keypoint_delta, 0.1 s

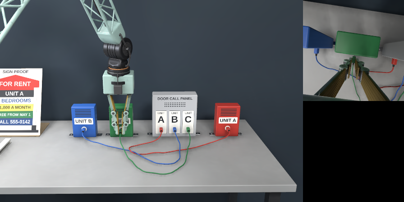R -131 523 1281, -1 100 5, 100 1 1, 13. Base. Camera 584, 0 30 95, 100 0 0

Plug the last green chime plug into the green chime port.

R500500505513500500487500500 B500500500
